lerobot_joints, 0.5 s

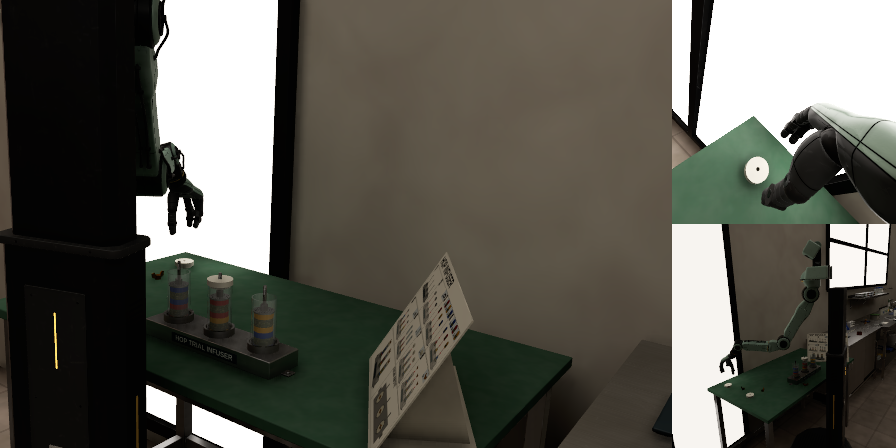R joints -23 25 71 -18 -63 31, 708 223 134, 1 0 -100, 100 -8 1, 89, tips 19 2 149, 31 110 150, 8 110 150, -13 48 79. Torso joints 821. Base. Camera -1217 -816 660, 94 27 -23, 29 -96 5
{"j1.pos": -22.9, "j2.pos": 25.2, "j3.pos": 70.5, "j4.pos": -18.4, "j5.pos": -63.2, "j6.pos": 31.3, "grip.pos": 77, "thumb_x.pos": 19.0, "thumb_y.pos": 1.9, "thumb_z.pos": 148.8, "index_x.pos": 30.7, "index_y.pos": 109.9, "index_z.pos": 150.3, "middle_x.pos": 8.3, "middle_y.pos": 109.5, "middle_z.pos": 150.1, "ring_x.pos": -13.5, "ring_y.pos": 48.0, "ring_z.pos": 79.2, "t1.pos": 821.0, "forward.pos": 0.0, "left.pos": 0.0, "turn_left.pos": 0.0}

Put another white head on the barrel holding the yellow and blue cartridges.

{"j1.pos": -22.9, "j2.pos": 25.3, "j3.pos": 70.4, "j4.pos": -18.3, "j5.pos": -63.1, "j6.pos": 31.3, "grip.pos": 78, "thumb_x.pos": 19.1, "thumb_y.pos": 1.9, "thumb_z.pos": 148.8, "index_x.pos": 30.8, "index_y.pos": 110.1, "index_z.pos": 150.3, "middle_x.pos": 8.2, "middle_y.pos": 109.2, "middle_z.pos": 150.1, "ring_x.pos": -13.5, "ring_y.pos": 48.0, "ring_z.pos": 78.8, "t1.pos": 821.0, "forward.pos": 0.5, "left.pos": 0.0, "turn_left.pos": 0.0}
